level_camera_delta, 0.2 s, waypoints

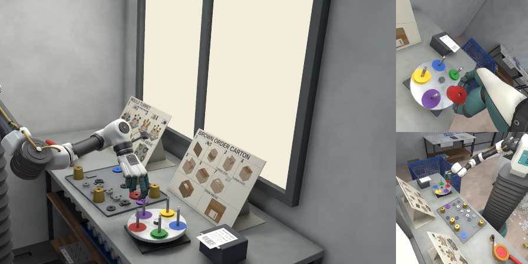R -165 665 1311, -1 100 0, 67 1 -74, 43, tips 15 15 124, 24 73 126, 6 74 125, -10 41 61, -22 41 55. Base. Camera 827, 2 31 95, 100 -7 0

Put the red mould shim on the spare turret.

R510499460499514499486t500505500i499498499m500497499r500499501l500500500 B500500500
